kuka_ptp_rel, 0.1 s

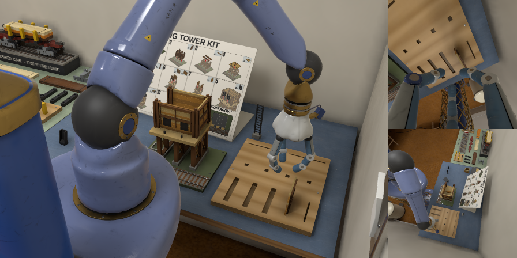R joints 9 40 -38 113 35 41 82, 379 -271 122, -4 0 -100, -87 -49 4, 34, tips 0 -25 147, 21 13 147, -22 12 147. Torso joints 572. Base. Camera -407 -372 733, 76 33 -56, 41 -91 1

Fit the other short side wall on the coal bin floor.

PTP_REL {A1 1.27, A2 0.86, A3 0.49, A4 -0.64, A5 0.42, A6 -0.23, A7 -0.97}
GRIP(34.2)
